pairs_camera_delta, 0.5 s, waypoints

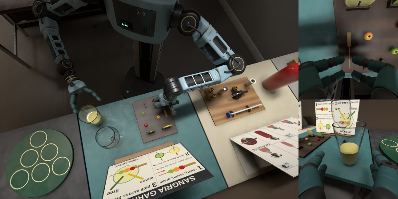R -318 29 732, 50 87 6, -84 50 -21, 111, tips 19 -64 131, 19 64 131, -19 64 131, -19 -64 131. L 86 24 782, -5 32 95, -97 22 -12, 13, tips 19 14 109, 19 -15 109, -19 -15 109, -19 15 109. Camera 795, 5 -32 -95

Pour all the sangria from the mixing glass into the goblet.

R: position x=+14 y=+26 z=-2 grip=-10 thumb thumb_x=+0 thumb_y=+5 thumb_z=+0 index index_x=+0 index_y=-5 index_z=+0 middle middle_x=+0 middle_y=-5 middle_z=+0 ring ring_x=+0 ring_y=+5 ring_z=+0 | L: position x=+0 y=+0 z=+0 rotation rx=-0.6 ry=-0.3 rz=+0.4 grip=-1 thumb thumb_x=+0 thumb_y=+0 thumb_z=+0 index index_x=+0 index_y=+0 index_z=+0 middle middle_x=+0 middle_y=+0 middle_z=+0 ring ring_x=+0 ring_y=+0 ring_z=+0
